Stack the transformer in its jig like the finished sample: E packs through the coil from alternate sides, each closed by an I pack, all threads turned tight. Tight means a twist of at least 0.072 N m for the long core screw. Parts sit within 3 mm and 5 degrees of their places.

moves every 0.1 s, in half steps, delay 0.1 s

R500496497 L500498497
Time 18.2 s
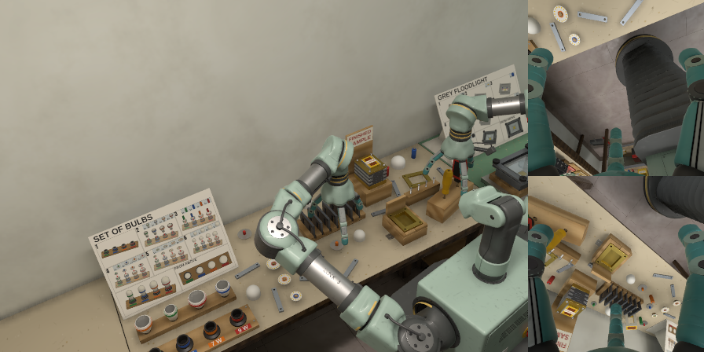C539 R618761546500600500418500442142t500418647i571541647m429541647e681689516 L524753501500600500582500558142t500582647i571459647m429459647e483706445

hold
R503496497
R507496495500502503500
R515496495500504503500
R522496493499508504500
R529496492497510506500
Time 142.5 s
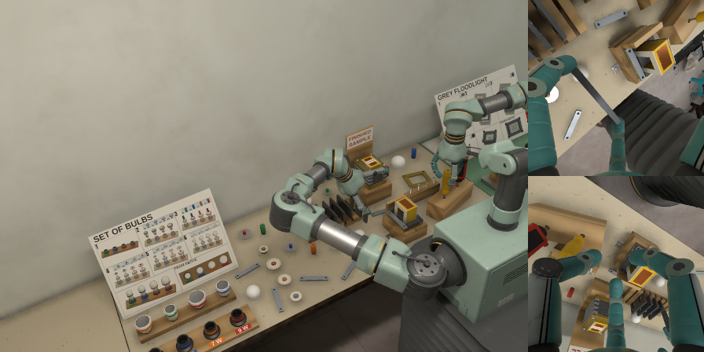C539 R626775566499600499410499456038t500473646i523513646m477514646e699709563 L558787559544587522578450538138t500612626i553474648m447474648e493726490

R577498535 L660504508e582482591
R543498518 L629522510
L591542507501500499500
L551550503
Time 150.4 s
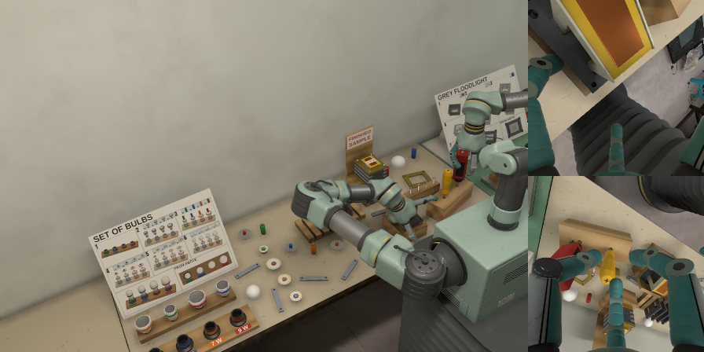C539 R638775572500600499410500456038t500473646i523513646m477514646e707712560 L591812548545587522578450538142t500612626i560465646m438465647e505737506

Li499502501
Li501502501
L494498495i502501501
L488498492i503501501
L487498491i503500500
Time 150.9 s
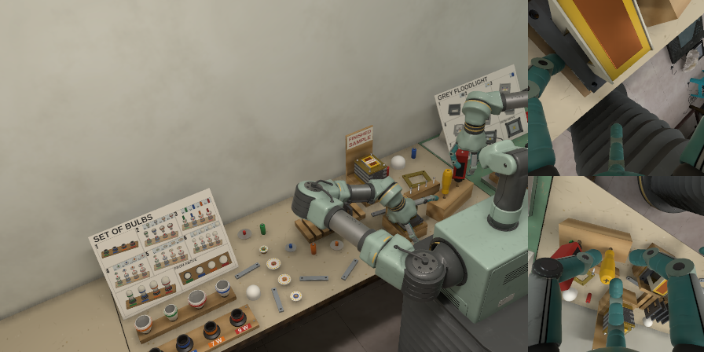C539 R638775572500600500410500456038t500473646i523513646m477514646e707712560 L591812548545586522578450538142t500612626i562465647m438465647e505737506

hold
L494498495i499499499
hold
hold
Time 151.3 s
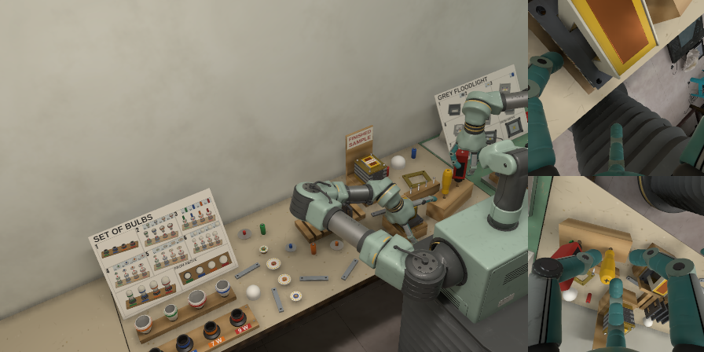C539 R638775572500600500410500456038t500473646i523513646m477514646e708712560 L590812547545586522578450538142t500612626i562465647m438465647e504737505

hold
L500486497t500481514i496502500m504501500
L496472496500498500500t500458520i489506500m511505500
L483450489500488503500t500462517m511505500
L462438476497472506500t500476507i489506500m510506500
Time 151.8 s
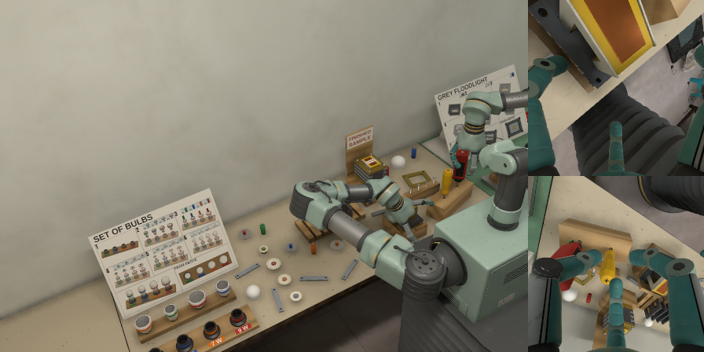C539 R638775572500600499410500456038t500473646i523513646m477514646e707712560 L589810547545587523577450539118t500577645i553469647m446469647e503735504

L429444459495446509500t500491502i489506500m510506500
L398460442491422510500t500494500i489506500m510506500e452454434
L374478431488404510500t500495500i490506500m510506500
L361488424486394512500t500492500i490506500m510506500
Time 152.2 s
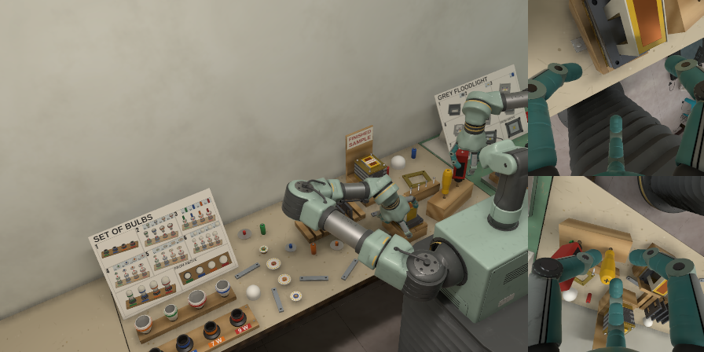C539 R638775572500600499410500456038t500473646i523513646m477514646e707712560 L576803541531590532562455564092t500566647i541476647m458476647e496728495

L354494423482388511500t500489500i490506500m510506500
L351496423481386509500t500486500i490506500m510506500
L349496422479384505500t500487500i489506500m510506500e452488410
L349496422479384502500t500489500i489506500m511506500
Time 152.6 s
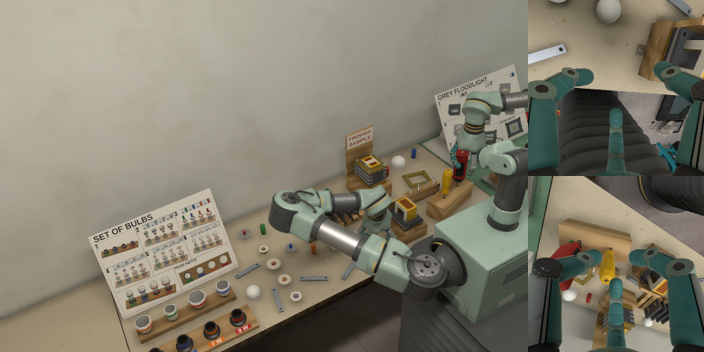C539 R638775572500600500410500456038t500473646i523513646m477514646e708712560 L553802530507594535517465592064t500551647i530483647m469482647e488727482

L349498422479384500500t500488500i490505500m511506500
L348498423479384497500t500488500i495503500m505502500
L346498422478384494500t500488500i497502500m504503500
L345498423480384492500t500488500e463514374
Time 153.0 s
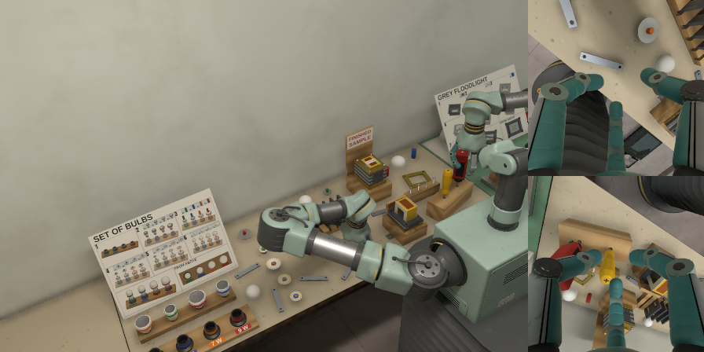C539 R638775572500600500410500456038t500473646i523513646m477514646e708712560 L530802519491597524461475588042t500536647i521488647m478487647e480727465

L345498423483384489500t500487500e470516370
L346500422485386487500t500496499i494503498m506503498e479520369
L346512422488386484500t500489495i484509492m517509492
L346528422489386482500t500497499i497502499m503501499
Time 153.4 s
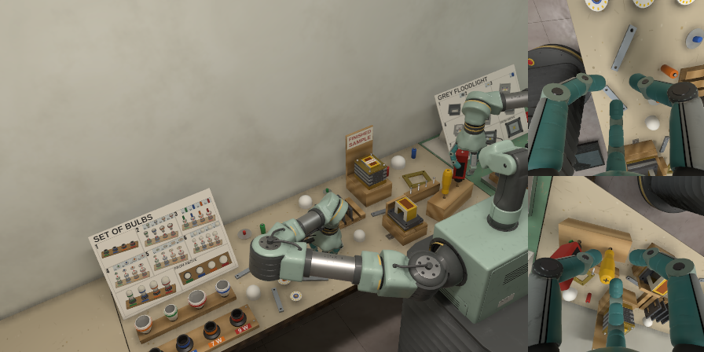C539 R638775572500600500410500456038t500473646i523513646m477514646e707712560 L506803507488599509416485552024t500525645i515491645m485491645e476730444

L346558422492386482500t500490497i493504496m508504496
L349584425495390482500t500503503i509495504m491495504
L368604434498404485500t500502502
L393608445499422489500
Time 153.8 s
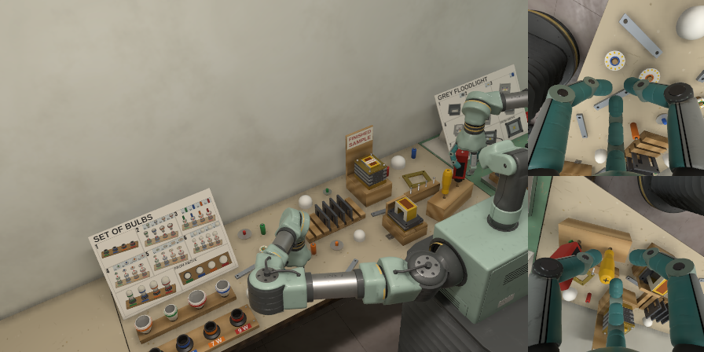C539 R638775572500600500410500456038t500473646i523513646m477514646e707712560 L484813496497600500400497497024t500522646i516491645m484491645e475739428

L432592462501448493500
L461568478500470497500
L485540489
hold
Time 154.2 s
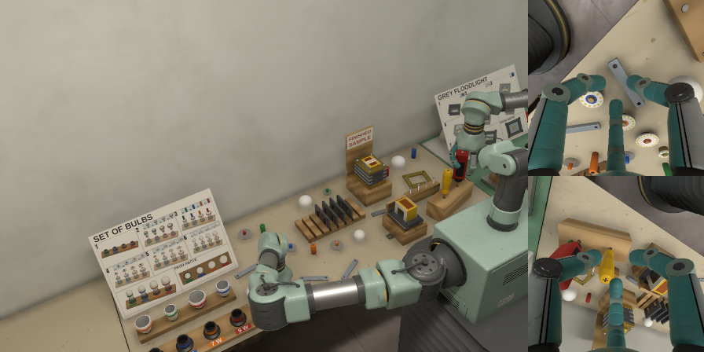C539 R638775572500600500410500456038t500473646i523513646m477514646e707712560 L475826492500600500403500475029t500523646i519489646m481489646e476744425

hold
hold
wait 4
L504496501
hold
